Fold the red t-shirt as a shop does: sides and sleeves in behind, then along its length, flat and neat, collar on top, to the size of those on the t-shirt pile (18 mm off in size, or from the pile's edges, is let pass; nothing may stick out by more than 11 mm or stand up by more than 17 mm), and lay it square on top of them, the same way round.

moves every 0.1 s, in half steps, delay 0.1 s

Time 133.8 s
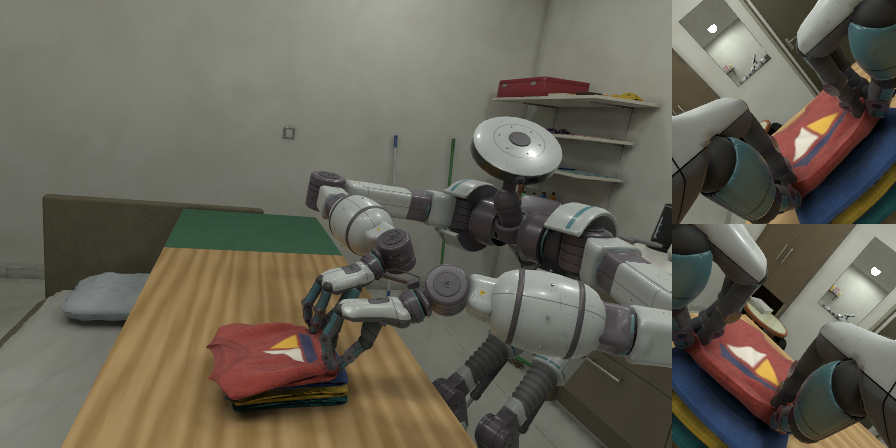C513 R503617489462592489421461452000t522548654i530567656m505560653e498562613 L513617454462592489592538501000t524455654i529435655m511439655e668577426

R515504503498500505500 L514502504498500505500
R514504504498500505500e500496496 L514502504499500507500
R514502504498500505500 L514504504499502507500
R514502504498500505500 L513506502498502505500
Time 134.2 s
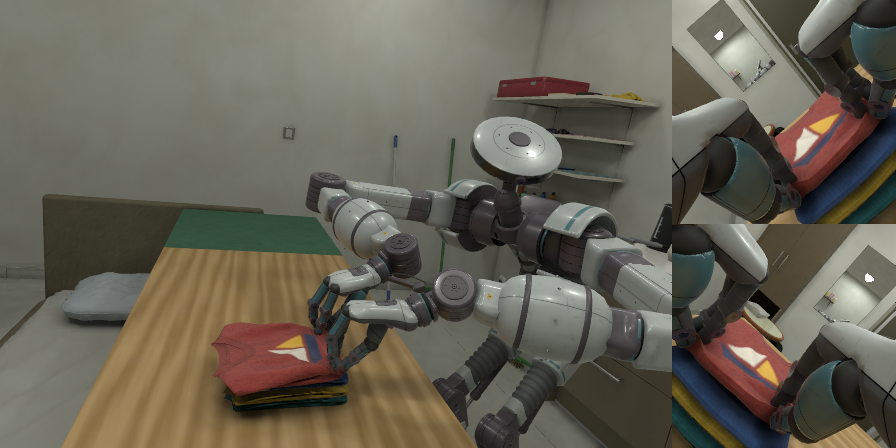C513 R506618489458590488423458453000t522548654i530567656m505560653e498563612 L516618454458590488591542501000t524455654i529435655m511439655e672579426

R510500501498500505500 L508500502498500504500
R506502503 L506502503499500503500
hold
hold
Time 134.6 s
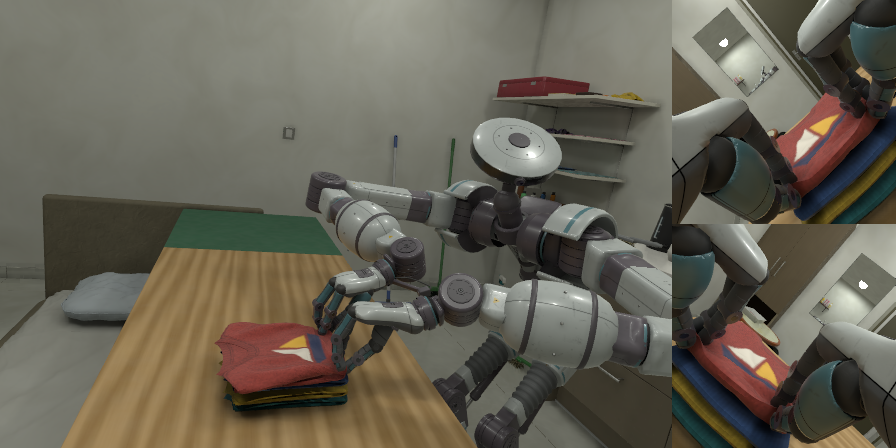C513 R508618490455588487424454453000t522548654i530567656m505560653e499563611 L518618455455588487589545500000t524455654i529435655m511439655e675581426

hold
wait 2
R503500501 L503500501
R504500500t503530487i499479491m501497497 L505500502t501470487i499517492m496507495
R505500502t501508495i500501498m501510500 L505500502t498491495i500500497m496493500
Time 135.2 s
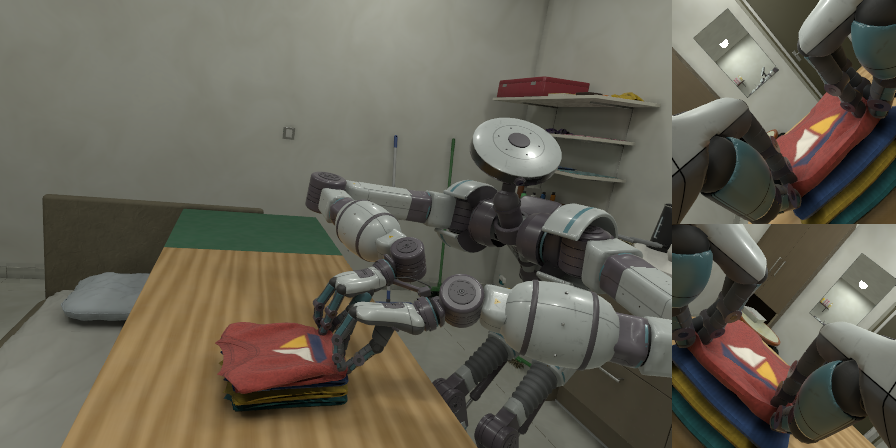C513 R509618490455588487424455453000t522548654i530567656m505560653e499563611 L518618455455588487589545500000t524455654i529434655m510439655e675581426

R505498502t500488499i500513499m501518501 L505500502t498509499i501486499m498483500
R505498502t499483500i500516500m501516501 Lt498514500i502484499m499478501
R504500500t499481501i500513499m500518502 L504500500t498517501i501484500m499482500
R504500500t500491500i500506499m500509501 L505498502t499507501i500494501m499492500
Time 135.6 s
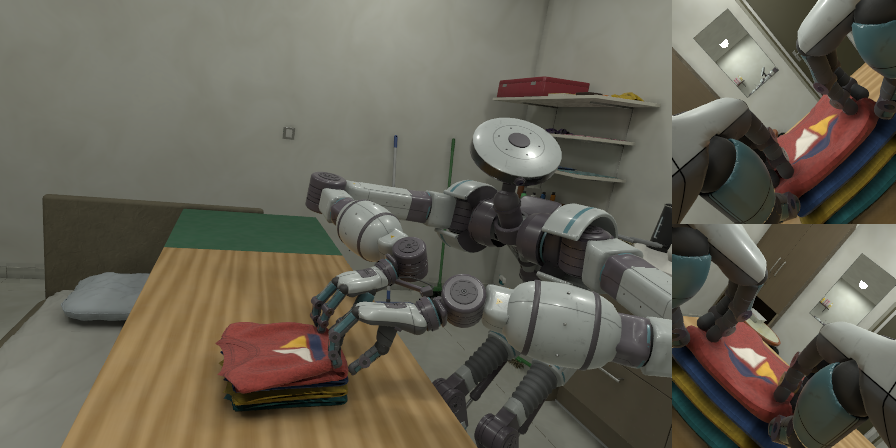C513 R510618490455588487424455453022t521537653i530582656m506578653e499563610 L519618455455588487589545500024t521464653i530419654m507420655e676581426

R504500502t500498500i500500499m500504501 Lm500499500
Rt500501500m500499500 L503500501i500502500
Lm500501500
Rt500501500
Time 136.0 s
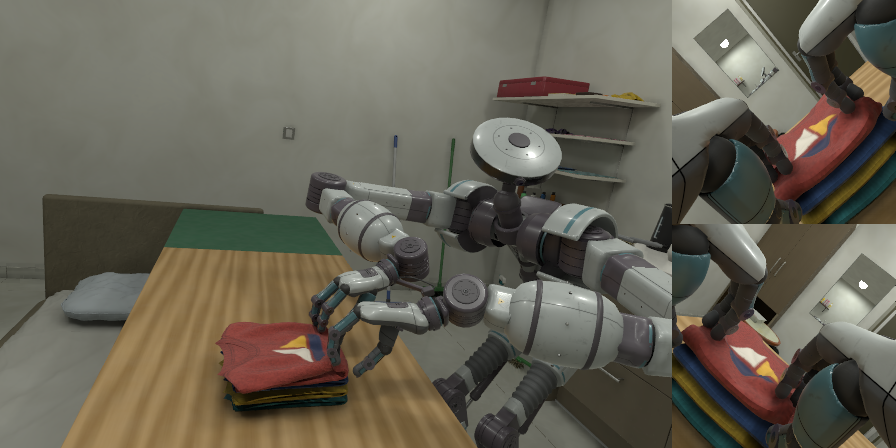C513 R510618491455588487424455453031t521532653i530583654m506584655e499563610 L520618455455588487589545500031t521468654i530417655m506416654e677581426

hold
R502498499 L501498502
R505492502 L505492502
R511486503 L511484503e507488501
R516478505 L516476505e512480500
R518470504501500497500 L516470505501500497500
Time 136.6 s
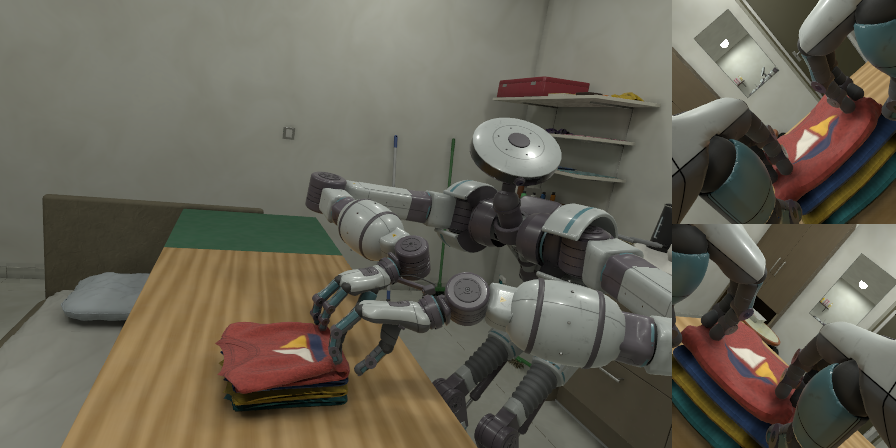C513 R511617491455588487424455453030t521533653i530583654m506584654e499562610 L521617456455588487589545500031t521468654i530417654m506416654e678580426

R514464504e503476498 L513466502502500495500
R506462503502500495500e501474506 L508464502502500495500
R504460502502500495500e500474509 L505462502502500495500
R502460503502500492500e500478512 L503460501501500493500
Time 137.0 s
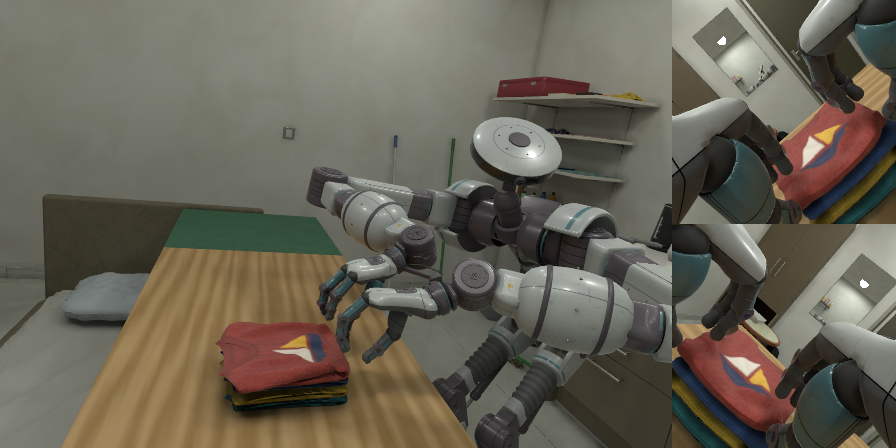C513 R514610492457589488423456453030t521533653i530583654m506584654e499558610 L524610456457589488590543500031t521468654i530417654m506416654e679576426

R501460502502500492500 L503460501502500492500
R498466501502500492500 L501466502502500492500
R498472501502500495500 L500472500502500492500
R498478501502500495500 L499478498
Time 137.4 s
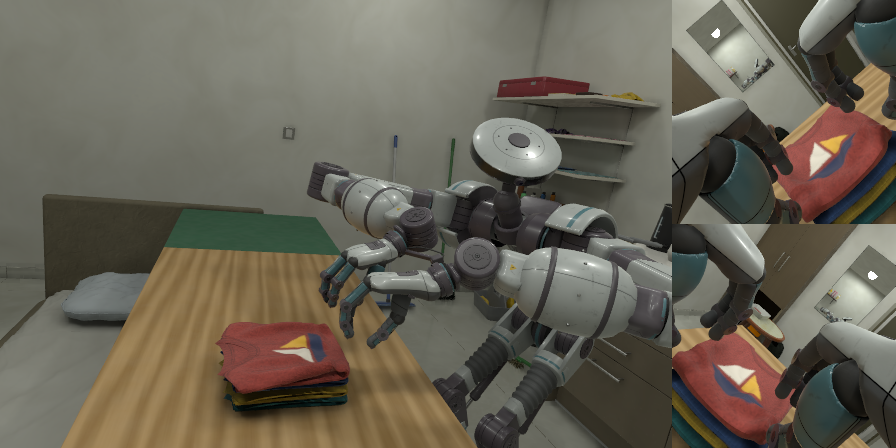C513 R515602492462592489421461452030t521533653i530583654m506584654e499554612 L524602457462592489592539501031t521468654i530417654m506416654e678571426

R500488500 L500488500501500497500
hold
hold
hold
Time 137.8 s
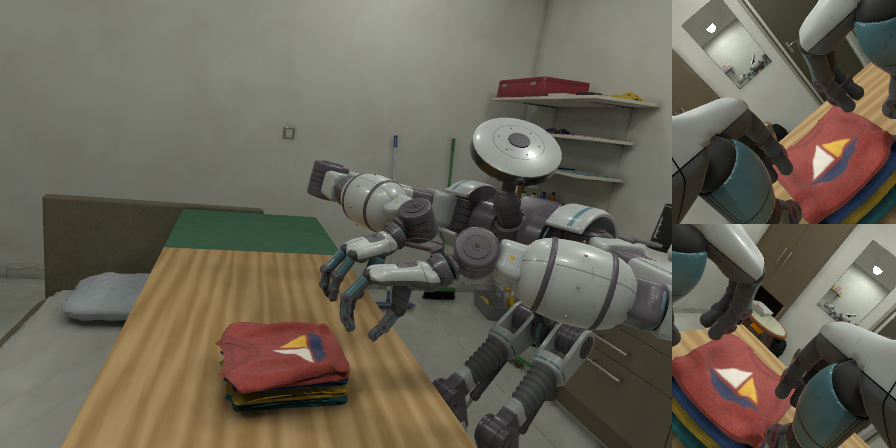C513 R515599492464593490420464452030t521533653i530583654m506584654e499553613 L525599457464593490593536501031t521468654i530417654m506416654e677570426

R498488501501500497500 L497490499501500497500
R498476501503500494500 L497476499501500493500
R496462500503500489500e502478508 L497462499503500489500
R494456501504500486500e501476511 L495456498504500486500
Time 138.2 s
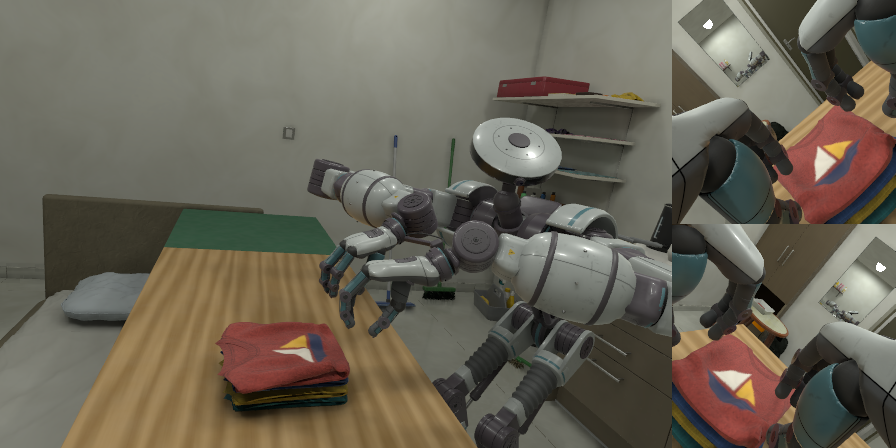C513 R515596492467594491419467451030t521533653i530583654m506584654e499552613 L524596457467594490594533501031t521468654i530417654m506416654e676569426

R491446500503500485500e502474512 L492446498503498485500e469464502
R491442500505500484500e503476510 L490442499505500484500e459458505
R488434500505500484500e504472507 L488434500505500481500e455454505
R486434499505500481500e505476504 L487434498505500481500e450458505
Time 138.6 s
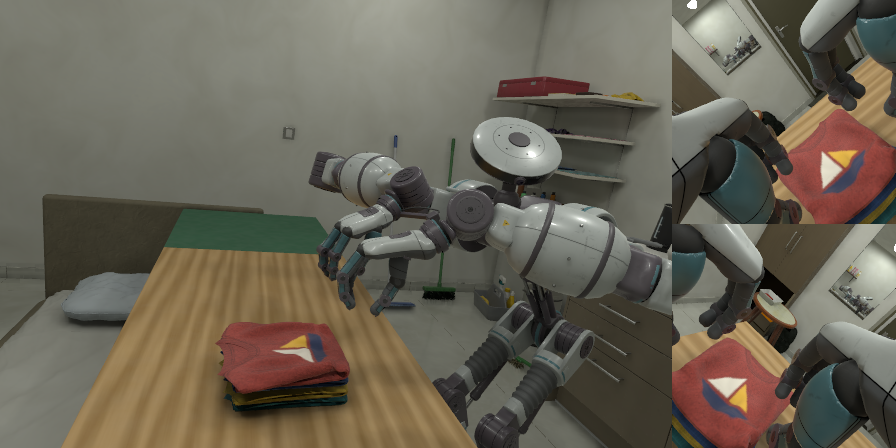C513 R513585493477597494416477451030t521533653i530583654m506584654e500547615 L523585457477597494597523502031t521468654i530417654m506416654e669562426

R483430498505500481500e506472503 L485428497505500481500e448456509
R480428497505500481500e507472501 L482428496505500481500e447452512
R479428496504500482500e507476496 L480428497504500482500
R476430495504500482500e508476493 L476432495504500482500
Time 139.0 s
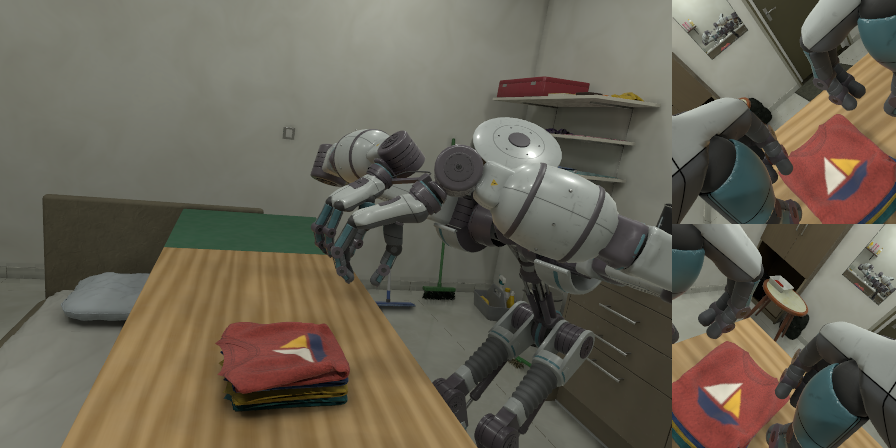C513 R510571492491600498414491450030t521533653i530583654m506584654e501541615 L521571456491600498600509503031t521468654i530417654m506416654e659553428

R474434494505500484500 L474436494504500482500
R474440494505500485500 L473440492503498485500
R474448494505500488500 L474446494502498487500
R476454495501500490500 L476452495501500490500
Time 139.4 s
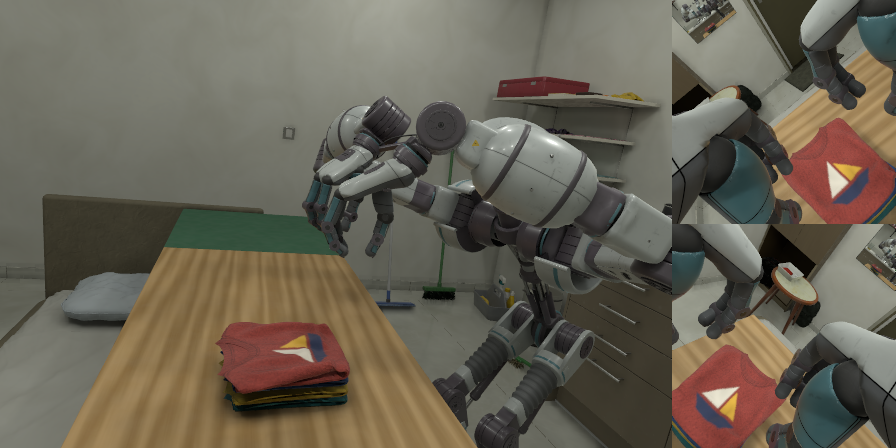C513 R506558491503600501413503450030t521533653i530583654m506584654e503537613 L516558455502600501600498504031t521468654i530417654m506416654e646544432

R481462495502500492500 L479462496502500492500
R484472495502500495500 L485472495501500493500
R491484496501500497500 L491484496
hold
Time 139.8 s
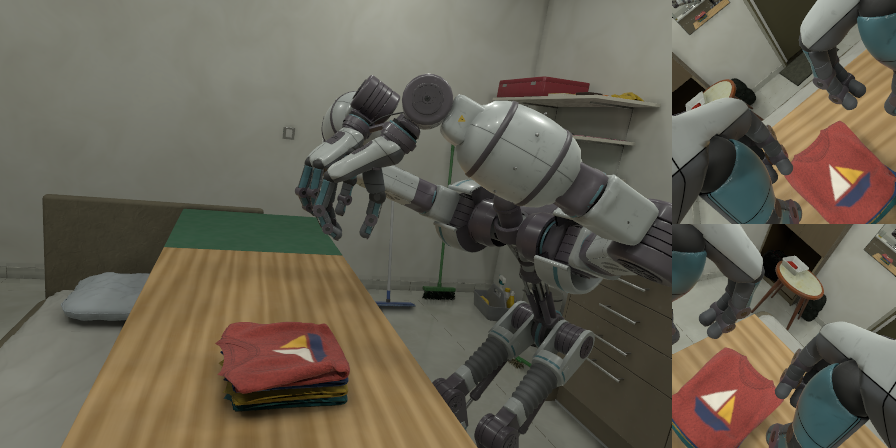C513 R502551490508600503414508450030t521533653i530583654m506584654e504534610 L513551454508600502600492503031t521468654i530417654m506416654e638539436

L500500500500500500500
hold
R498500501t500498500i500502500m500502500 L499502498t500501500i500498500m500498500
R490508503497498502500t500494500i500506500m500506500 L493508492499502503500t500505500i500494500m500495500
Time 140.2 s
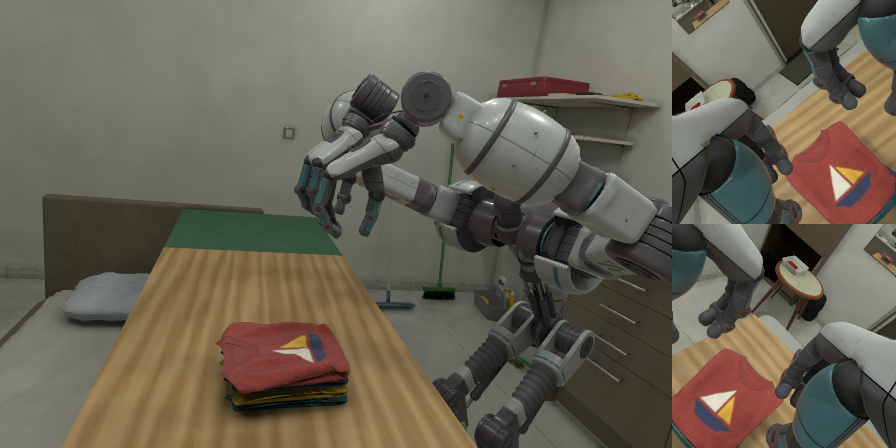C513 R502551490508600503414508450030t521533653i530583654m506584654e505534610 L512551454508600502600492503031t521468654i530417654m506416654e637539436

R482516508496494505500t500491500i500509500m500509500e491510526 L488516484501506506500t500508500i500491500m500492500
R473524513495492507500e489514534 L484522477501508511500t501508500i500492500m500493500
R471524514493492508500t500496500i500504500 L481526474502508512500e510526490
R468530513492490509500 L480530472501510513500m500498500e508524491
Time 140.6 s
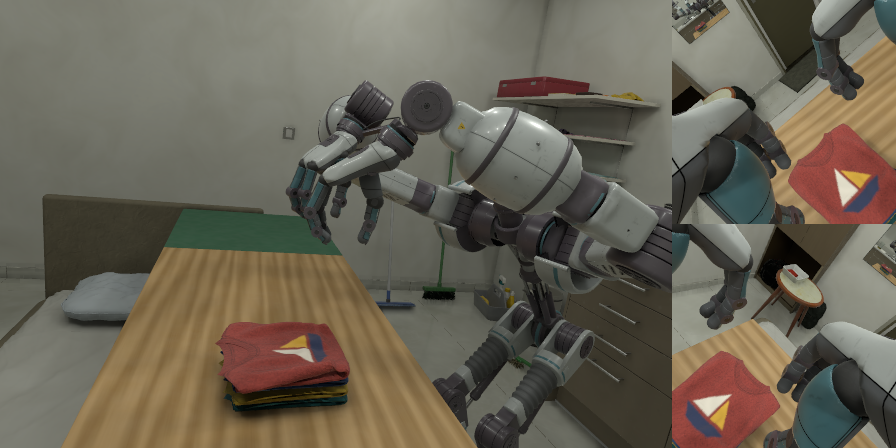C513 R498554492504600500416503446048t521524653i530592654m506592654e503536614 L510554451503600503600497499048t521476654i530407654m506408654e637541435

R465530515491488512500 L478530469502512515500
R462536517491488512500 L477536467502512515500
R462540515489486513500 L474540466503514517500
R460544514489486513500 L474544466503514517500
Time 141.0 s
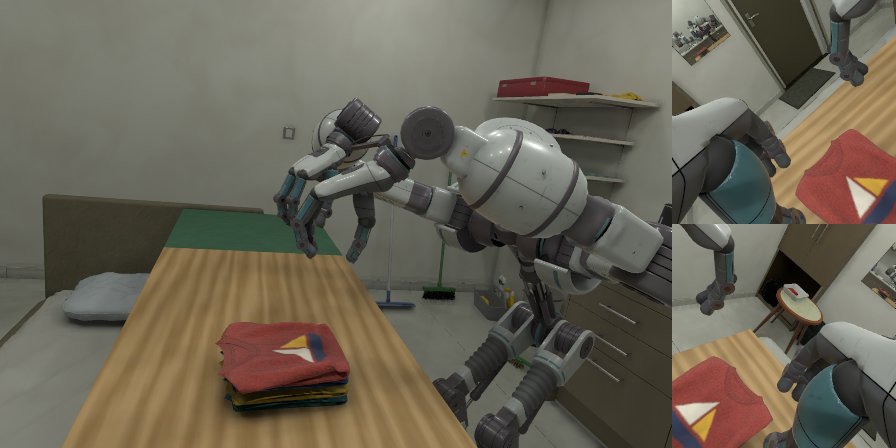C513 R490560495496600494420493440049t521523653i530593654m506593654e500542623 L505560445494600504599507491050t522477654i530407654m506407654e639548433

R458546515489486513500 L473546465502514520500
R460546514488484516500e491544558 L472546467502516520500
R461550513488484516500e493544557 L473550469503516521500
R463552512487482517500e495548556 L474552471503516521500
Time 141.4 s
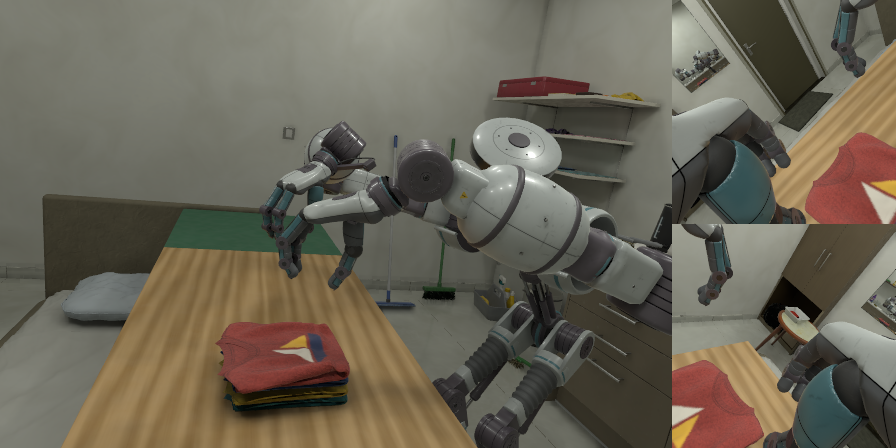C513 R482570497486598485429480432049t521523653i530593654m506593654e498552634 L499570438481598506596520480050t522477654i530407654m506407654e639558431

R465554511486482515500e497552555 L475552473503516521500
R465556508486482515500 L474554478505518520500
R469556506485480513500 L474556483506520519500
R470556503483478510500 L477558483508522518500e479560507
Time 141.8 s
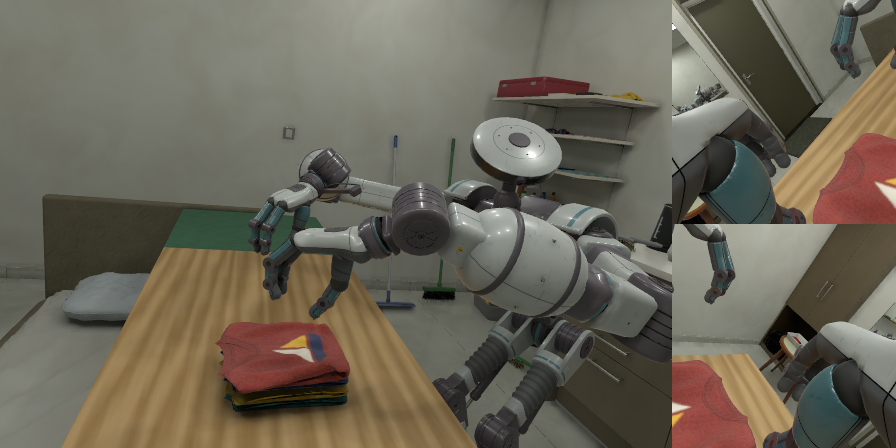C513 R474580498479594473441466427049t521523653i530593654m506593654e497562645 L493580433468594512589534469050t522477654i530407654m506407654e639570431

R470556503482476508500 L478556482510524517500e470560512
R471554502482476508500 L478552485510524517500e463556516
R474554503482478508500 L479556487511522515500e461554520
R476550502483480507500 L480552489511520515500e457546522
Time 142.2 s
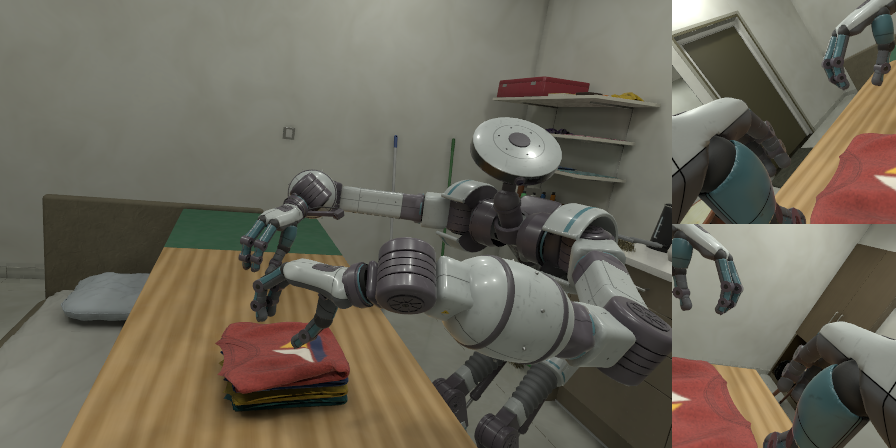C513 R468591498478588459456453423049t521523653i530593654m506593654e498573654 L488592430460588524578547458050t522477654i530407654m506407654e633582433

R479550500485480506500 L482550489510520513500
R480546497485480506500 L483546491507520512500
R484546495485482506500 L485544495507518512500
R485540497487484505500 L486540496506516510500
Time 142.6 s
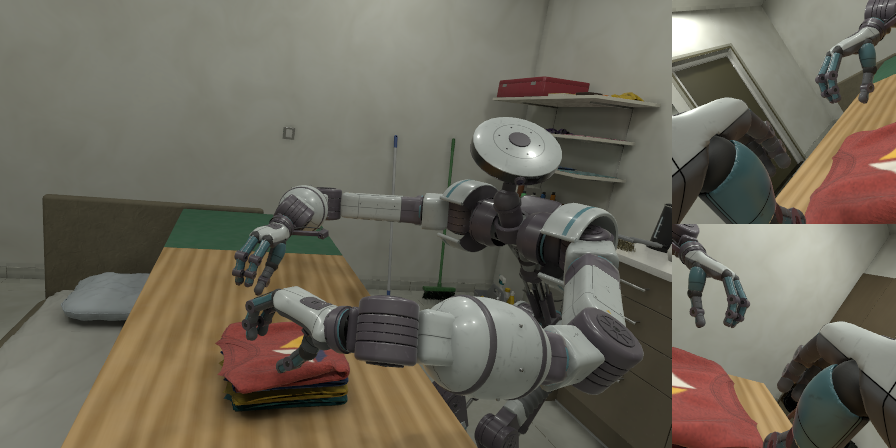C513 R464601497481582447470443423049t521523653i530593654m506593654e499580659 L484601429456582535566557451050t522477654i530407654m506407654e624591438

R489538497490486506500 L490536494505514509500
R491530496491486505500 L491530496505512509500
R494528497493488504500 L492526498504510507500
R495514498 L495516498
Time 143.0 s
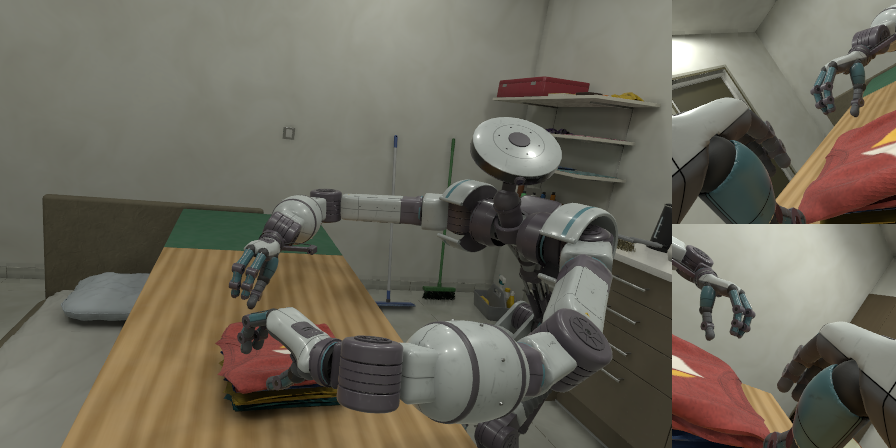C513 R462608496484578439480437425049t521523653i530593654m506593654e499582661 L482608428453577543557563447050t522477654i530407654m506407654e615594443

L497506499500502500500
hold
R500498500
hold
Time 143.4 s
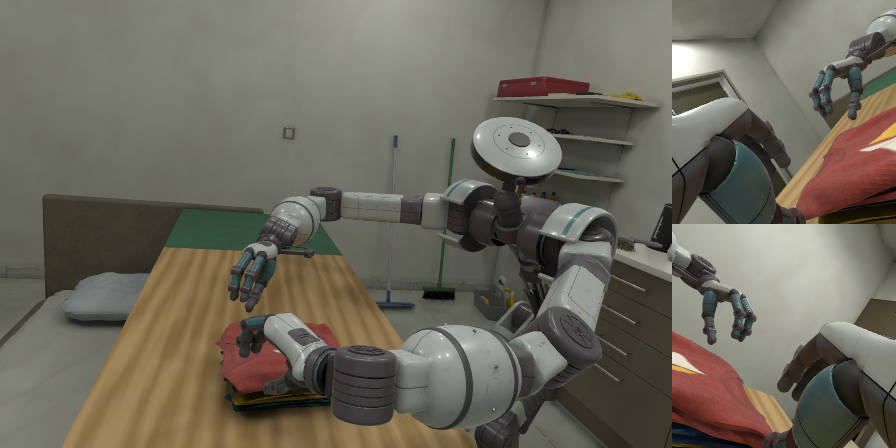C513 R462609496484577438482436425049t521523653i530593654m506593654e499581661 L482610428454577544555564447050t522477654i530407654m506407654e611594446

hold
R499502494503498498500e497476495 L498504501
R499506489508498498500e494456485 L496510505
R498508485512496498500e492442474 L493518508
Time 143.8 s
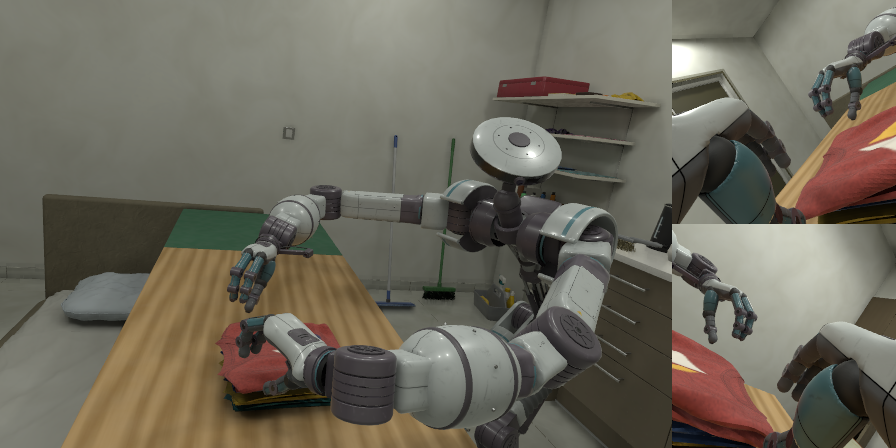C513 R462610495485578439482437424049t521523653i530593654m506593654e499579660 L481610428454577544555564447050t522477654i530407654m506407654e611595445

R497512483517496497500e493438463 L492522509
R494512481520496495500 L492524509
R494514481522496494500 L491524512
R494520481522496494500 L489528513
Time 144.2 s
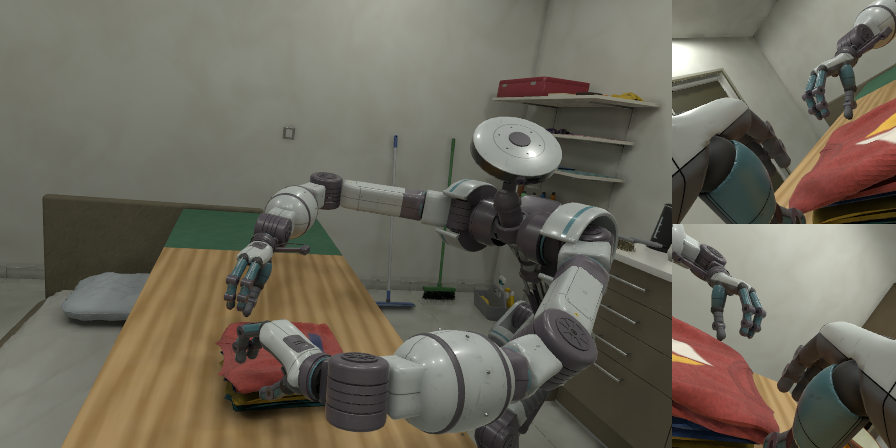C513 R461612492489585448482447417049t521523653i530593654m506593654e498568653 L480614430454577544555564447050t522477654i530407654m506407654e610596447

R492520482520496495500 L489526513
R493520483519496496500 L491524512
R494518485515496498500 L492522509
R496516489513496499500 L493518508
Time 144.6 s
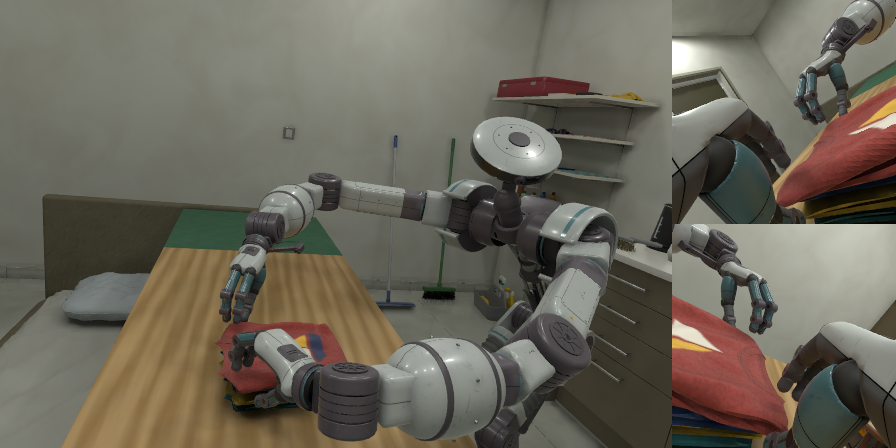C513 R460617489493592460484460410049t521523653i530593654m506593654e496567645 L478620433454577544555564447050t522477654i530407654m506407654e609599448

R495512491511496499500 L494516506
R497506495506498499500
L498502501
hold
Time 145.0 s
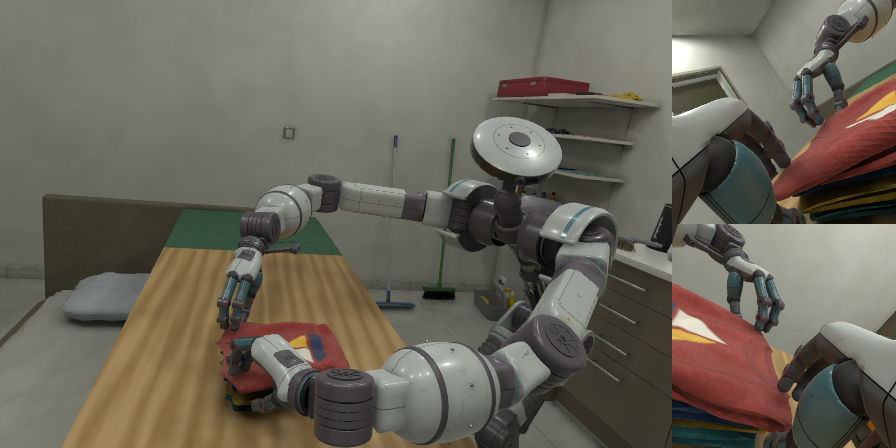C513 R459619488495594466485466407049t521523653i530593654m506593654e496568639 L477623434454577544555564447050t522477654i530407654m506407654e608600449

hold
Rt500503500i500499500m500498500 Lt500497500i500501500m500502500
Rt500506500i500496500m500495500 Lt500494500i500504500m500505500
R500502500 Lt500494500m500505500
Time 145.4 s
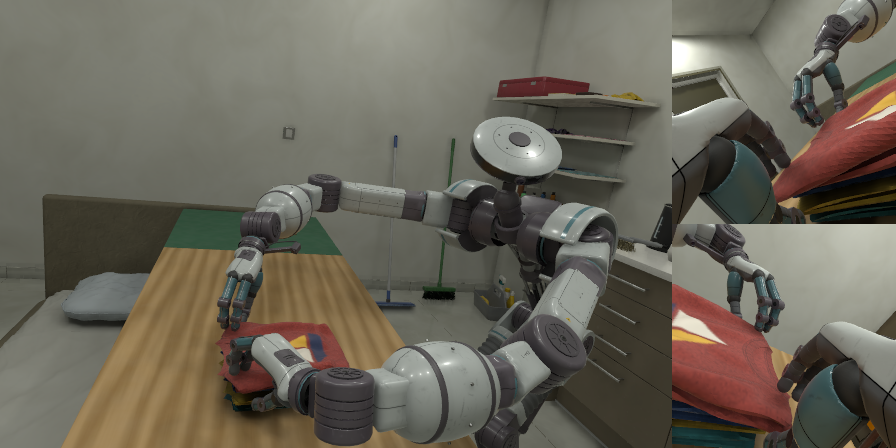C513 R459619488495594466485466407047t521525653i530592654m506592654e496568639 L477622434454577544555564447048t522476654i530407654m506408654e608600449

Rt500504500i500496500m500495500 Lt500495500i500504500m500505500
Rt500504500i500496500m500495500 Lt500495500i500504500m500505500
Ri500496500m500495500 Lt499496500i500504500m500505500
Rt500504500i500496500m500495500 Lt499495500i500504500m500505500
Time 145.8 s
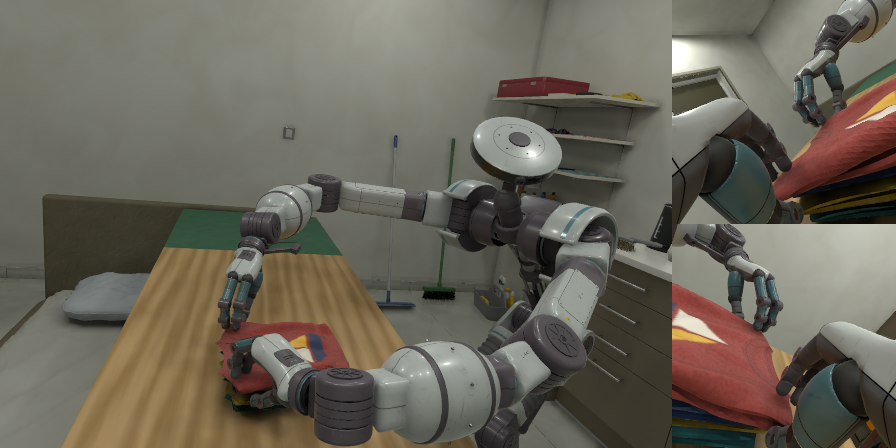C513 R459619488495594466485466407035t521531653i530587654m506585655e496568639 L477622434454577544555564447035t522469654i530413654m506415654e608600449

Rt500504500i500496500m500495500 Lt500495500i500504500m500505500
Rt500504500i500496500m500495500 Lt500495500i500504500m500505500
Rt500504500i500496500m500495500 Lt500495500i500504500m500505500
Rt500504500i500496500m500495500 Lt500495500i500504500m500505500
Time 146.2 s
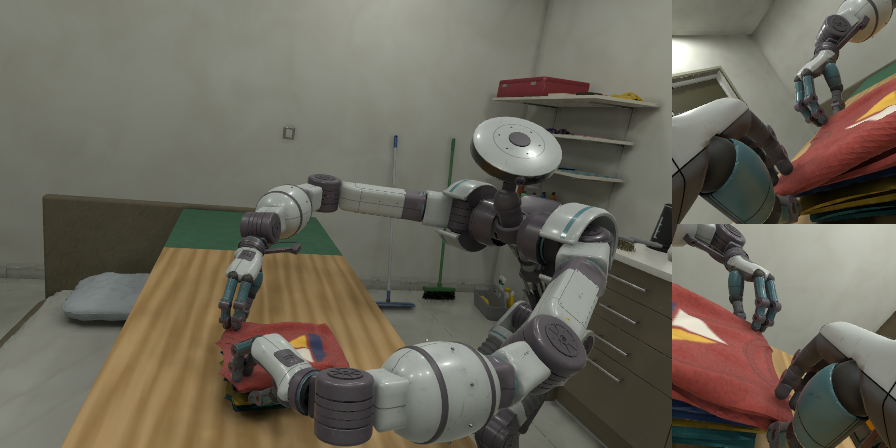C513 R459619488495594466485466407024t521535653i530582654m506579655e496568639 L477622434454577544555564447023t522463654i530418654m506421655e608600449

Rt500504500i500496500m500495500 Lt500495500i500504500m500505500
Rt500504500i500496500m500495500 Lt500495500i500504500m500505500
Rt500504500i500496500m500495500 Lt500495500i500504500m500505500
Rt500504500i500496500m500495500 Lt500494500i500505500m500505500
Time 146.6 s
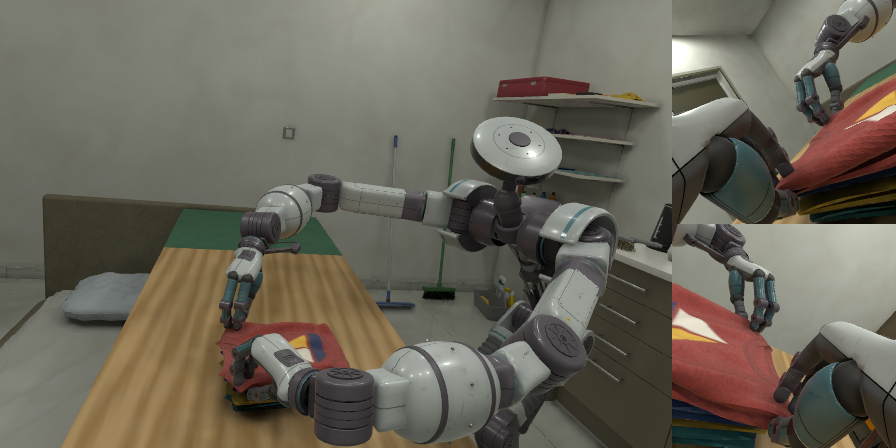C513 R459619488495594466485466407014t522540653i530577654m506572655e496568639 L477622434454577544555564447012t522457654i530422655m506427655e608600449

Rt500504500i500495500m500495500 Lt500494499i500505500m500506499
Rt500505500i500495500m500495500 Lt500494499i500505500m500506499
Rt500505500i500495500m500495500 Lt500494499i500506499m500506499
Rt500505500i500495500m500494500 Lt500499499i500507499m500506499
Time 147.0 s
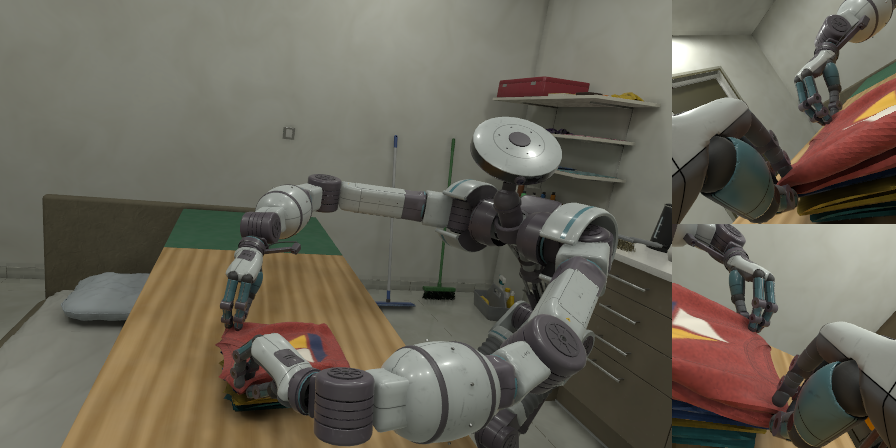C513 R459619488495594466485466407003t522545653i530571655m506566655e496568639 L477622434454577544555564447004t522453654i530426655m506432655e608600449

Rt500505500i500494500 L500502500i500507499m500507499
Rt500506500i500494500 Lt500491497i500505498m500503498e502496496
Rt500507499i500492499 Lt502477493i499512495m501506496
Rt500510497i500492497m500496498 Lt504465486i499519491m501510494
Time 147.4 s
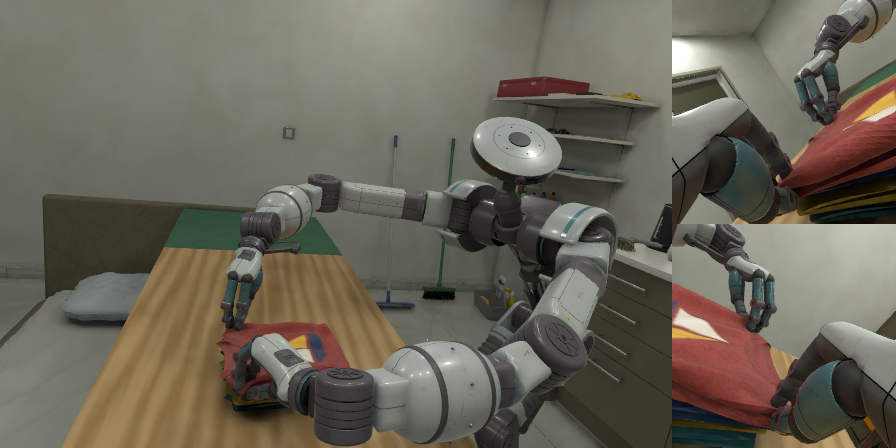C513 R459619488495594466485466407000t522548655i530568656m506562655e496568639 L477622434454577544555564447002t521454654i530430655m505434655e608600449

Rt502523491i499483493m500492495 Lt504463483i499522490m501512493
Rt503535484i498476489m501488493
Rt504538482i498473487m501488493 Lt505465484
Ri497473488
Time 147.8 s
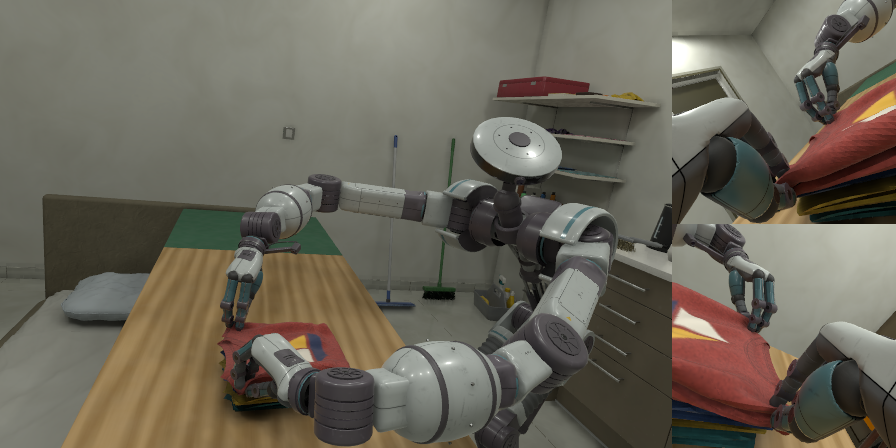C513 R459619488495594466485466407000t522550654i531567656m506561654e496568639 L477622434454577544555564447000t520451653i527429654m505434655e608600449

hold
Rm503491495
R499502498e500488496
Re500488496
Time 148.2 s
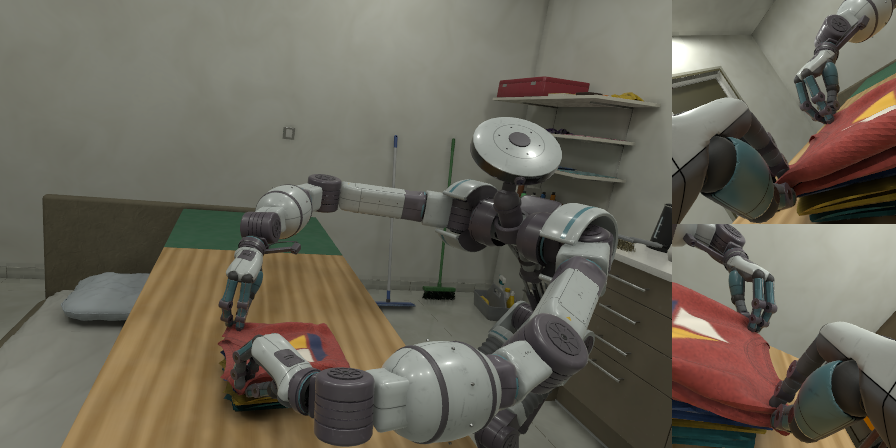C513 R459619488495594466485466407000t522550654i531566656m505558653e496568639 L477622434454577544555564447000t520451653i527429654m505434655e608600449

L500500500
R502502499
hold
L498502501
hold
R499502498
hold
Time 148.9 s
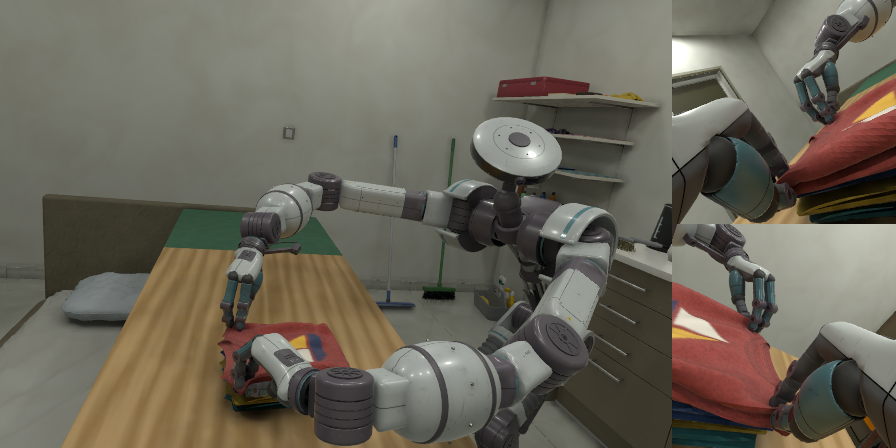C513 R459619488495594466485466407000t522550654i531566656m506559653e496566639 L477622434454577544555564447000t520451653i527429654m505434655e608600449

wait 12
R500502500
L498502501
hold
hold
L500502500
hold
R500494500498502501500 L500494500
R503486501 L503484501499500498500
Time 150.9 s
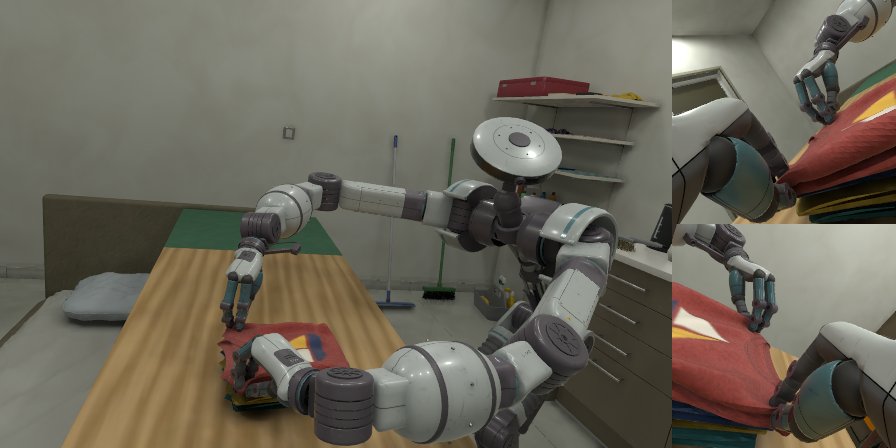C513 R459620487495594466485466407000t522550654i531566656m506559653e496566639 L477622434454577544555564447000t520451653i527429654m505434655e609600449

R504476502496502500500 L503472501497500495500
R506470503494502501500 L505466502494500494500
R505466504492504502500 L504462502495500496500
R506466503492504502500 L505462502495500496500
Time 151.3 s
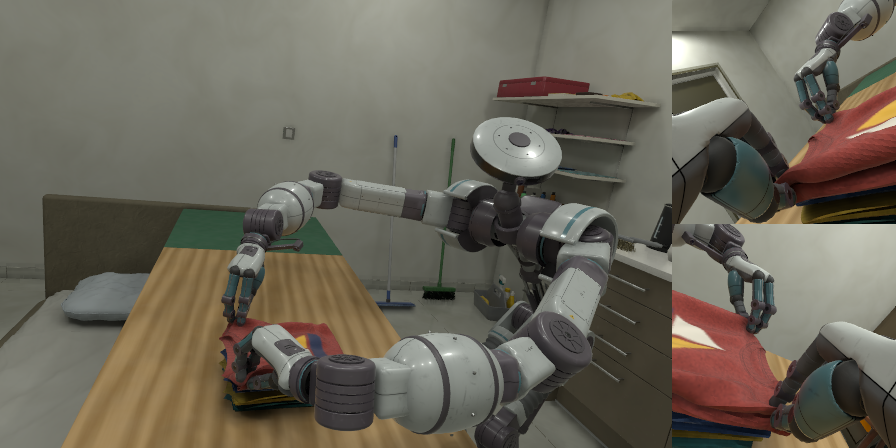C513 R460615488494593463484463409000t522550654i531566656m506559653e496565641 L477618434456579543557561445000t520451653i527430654m505434655e610598447

R506468503494504501500 L504464502495500496500
R506470503494504501500 L505464502494500494500e505472488
R505472502494502501500 L504470502e504474491
R504480502496502500500 L504474500496500498500
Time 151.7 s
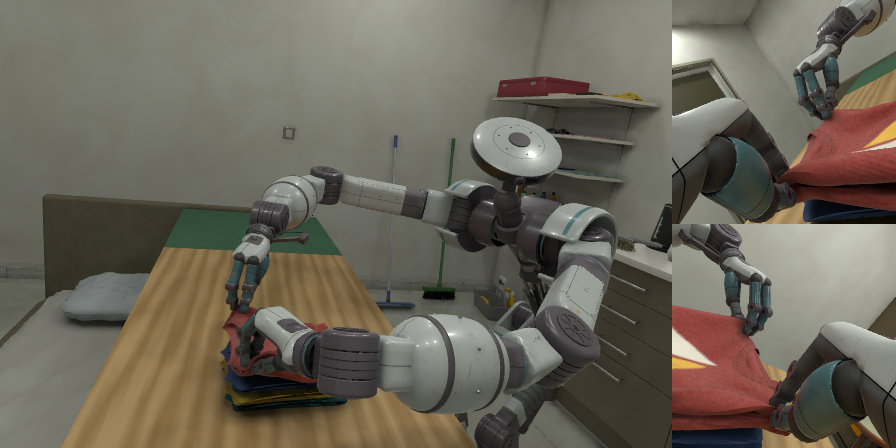C513 R461609488491591459482458411000t522550654i531566656m506559653e497561644 L478611435459582540559557443000t520451653i527430654m505434655e611593445

R503488501 L500488500499500498500
hold
hold
R498500501
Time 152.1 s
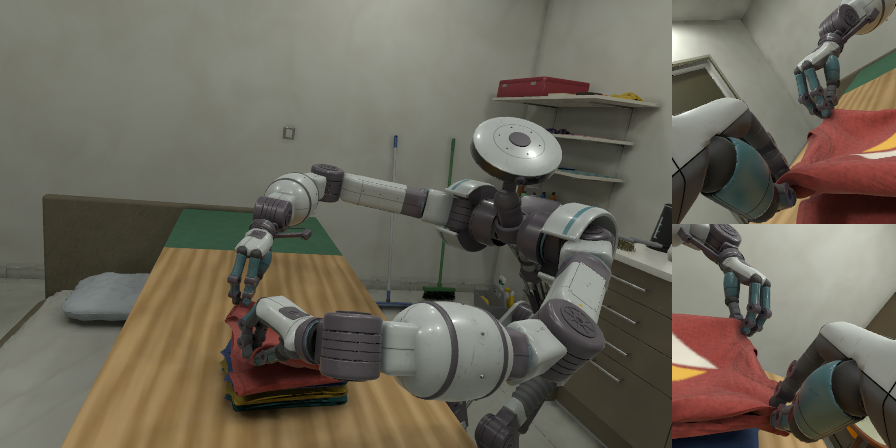C513 R462606488491590458481456412000t522550654i531566656m506559653e497560645 L479607435460583539560556442000t520451653i527430654m505434655e611591445

hold
hold
R500498500 L503498501
hold
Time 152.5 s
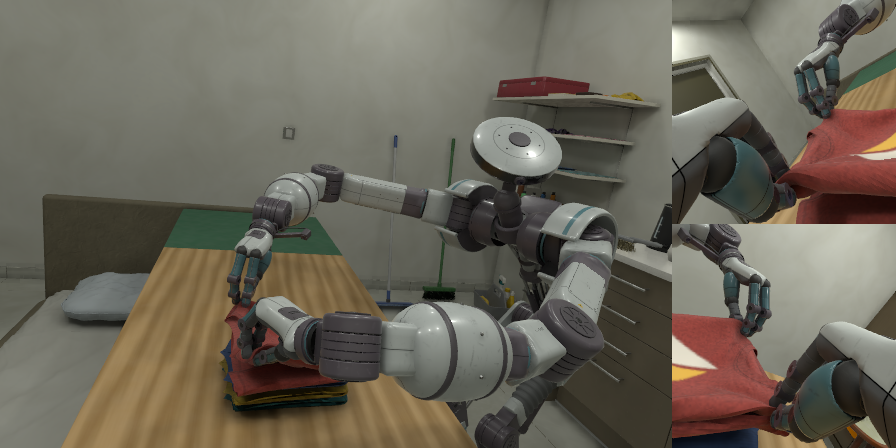C513 R462606488491590457481456412000t522550654i531566656m506559653e497560645 L479607435460583539560556442000t520451653i527430654m505434655e611591445

R500498500
hold
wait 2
R498506501 L499496503
R497514499502498499500 L500490504499500498500
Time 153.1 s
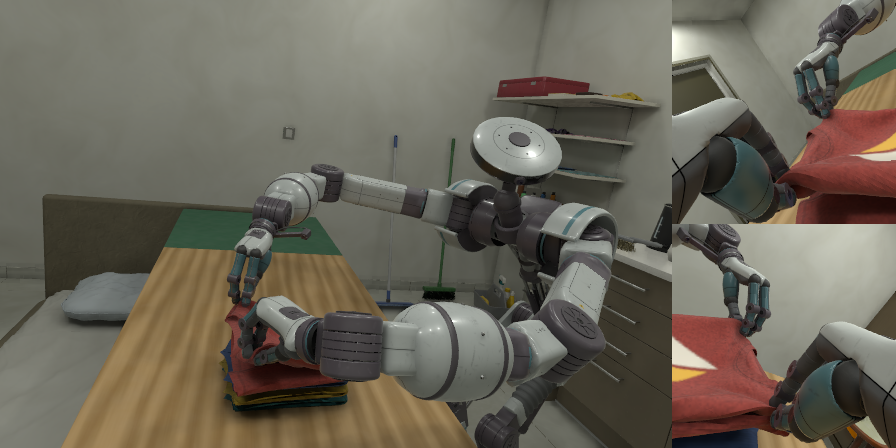C513 R462606488491590457481456412000t522550654i531566656m506559653e497560645 L479607435460583539560556443000t520451653i527430654m505434655e612591445

R496522500506496499500 L499486507499498498500
R495528498506496499500 L498484508497498499500
R495532498506498499500 L498484508497496499500
R495532498506498499500e497506483 L499482510499498498500
